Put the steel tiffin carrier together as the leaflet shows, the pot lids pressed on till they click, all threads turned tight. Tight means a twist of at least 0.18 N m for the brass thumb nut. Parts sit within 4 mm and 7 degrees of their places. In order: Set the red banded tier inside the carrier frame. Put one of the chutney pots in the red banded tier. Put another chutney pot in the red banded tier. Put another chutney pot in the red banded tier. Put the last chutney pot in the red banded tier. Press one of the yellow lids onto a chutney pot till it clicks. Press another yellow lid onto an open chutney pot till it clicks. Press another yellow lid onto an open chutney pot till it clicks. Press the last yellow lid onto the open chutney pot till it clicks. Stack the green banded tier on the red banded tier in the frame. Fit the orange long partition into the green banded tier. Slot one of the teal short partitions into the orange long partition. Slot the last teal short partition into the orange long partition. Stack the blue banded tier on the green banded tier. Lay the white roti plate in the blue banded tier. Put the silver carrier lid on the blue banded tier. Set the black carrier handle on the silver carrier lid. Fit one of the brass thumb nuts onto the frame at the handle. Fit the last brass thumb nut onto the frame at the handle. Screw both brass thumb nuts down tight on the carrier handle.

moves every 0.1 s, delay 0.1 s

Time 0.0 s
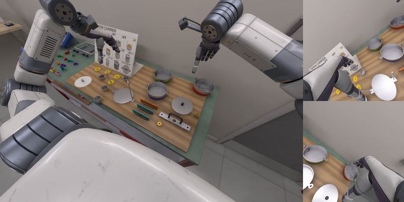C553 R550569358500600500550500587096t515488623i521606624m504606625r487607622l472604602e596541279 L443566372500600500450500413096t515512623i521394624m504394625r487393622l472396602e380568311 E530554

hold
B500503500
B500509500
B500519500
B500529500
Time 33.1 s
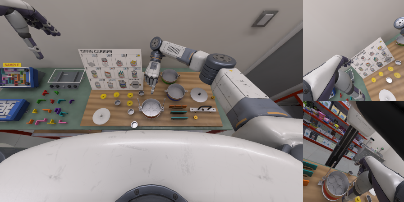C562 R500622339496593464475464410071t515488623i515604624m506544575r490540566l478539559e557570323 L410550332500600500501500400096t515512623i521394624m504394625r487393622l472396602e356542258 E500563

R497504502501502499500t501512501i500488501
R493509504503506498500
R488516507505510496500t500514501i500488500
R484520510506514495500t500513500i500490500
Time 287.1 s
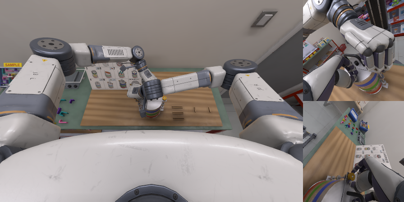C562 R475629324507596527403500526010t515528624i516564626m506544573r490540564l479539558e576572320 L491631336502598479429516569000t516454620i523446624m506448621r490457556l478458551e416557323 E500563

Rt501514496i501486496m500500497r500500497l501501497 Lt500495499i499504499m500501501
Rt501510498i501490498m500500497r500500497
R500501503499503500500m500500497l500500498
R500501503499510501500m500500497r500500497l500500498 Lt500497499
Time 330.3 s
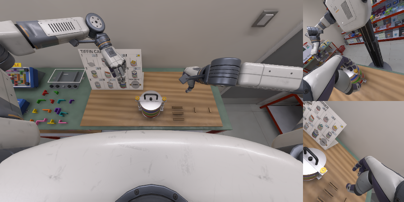C562 R538601327500600499483501598028t515517624i515576626m506543574r490540566l478539560e624551286 L452600337500598479429515569045t515483624i523423626m506423625r490460566l479461560e387538307 E500563

done
